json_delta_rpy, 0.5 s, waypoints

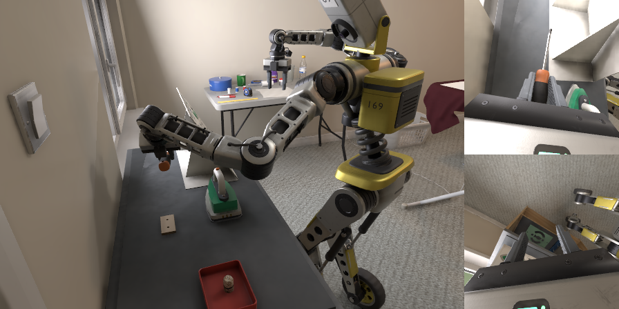R 460 -59 250, 1 0 -100, -93 -36 0, 57. L 345 571 158, 50 -35 -79, -55 -84 1, 27. Base. Camera -479 951 574, 71 -56 -43, -63 -77 -4

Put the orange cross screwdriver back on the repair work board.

{"right": {"position": {"x": 0.1, "y": 0.0, "z": -0.1}}, "left": {"position": {"x": 140.0, "y": -30.2, "z": -85.7}, "rotation": {"roll": 0.2, "pitch": -0.4, "yaw": 1.6}, "grip": 0.15}}
